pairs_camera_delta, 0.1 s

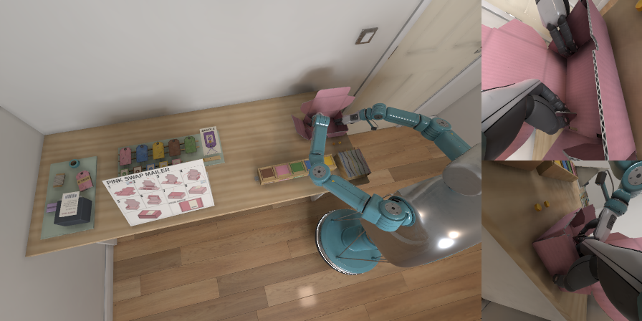R 608 -232 1359, -10 -2 99, -99 14 -10, 15, tips 16 41 123, 21 72 124, 4 71 124. L 422 -225 1344, -31 17 94, -63 71 -33, 0, tips 10 -37 123, 21 -47 124, 4 -51 124. Base. Camera 1151, 2 -41 -91

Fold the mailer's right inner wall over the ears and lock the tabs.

R: position x=-1 y=+0 z=-1 rotation rx=+0.0 ry=-0.1 rz=+0.0 grip=-15 thumb thumb_x=+4 thumb_y=+26 thumb_z=-13 index index_x=-1 index_y=-18 index_z=-4 middle middle_x=+0 middle_y=-9 middle_z=-2 | L: position x=-1 y=+1 z=+2 rotation rx=-0.1 ry=+0.0 rz=+0.0 thumb thumb_x=+7 thumb_y=-29 thumb_z=-14 index index_x=-2 index_y=+17 index_z=-9 middle middle_x=+2 middle_y=+11 middle_z=-7 | base forward=+0 left=+0 turn_left=+0.0
